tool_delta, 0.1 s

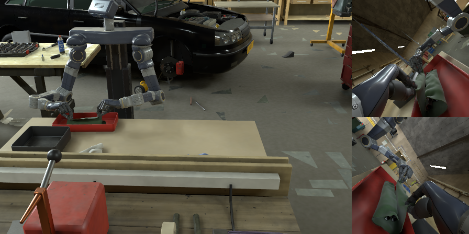R -617 845 1806, 61 71 -34, 75 -66 -4, 0, tips 13 39 124, 20 48 125, 7 49 126, -10 42 56, -22 42 51. L -449 831 1813, -65 71 -28, 74 67 -4, 0, tips 14 -40 125, 26 -46 124, 6 -48 125, -10 -43 56, -22 -41 51. Base. Camera 1744, 0 43 90, 100 1 0

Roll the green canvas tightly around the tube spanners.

R505499500499495500500t505527488i499487495m498485491r500500500l501500500 L508504501500496500500t504472488i494511495m498512493r500500500l500500500 B500500500
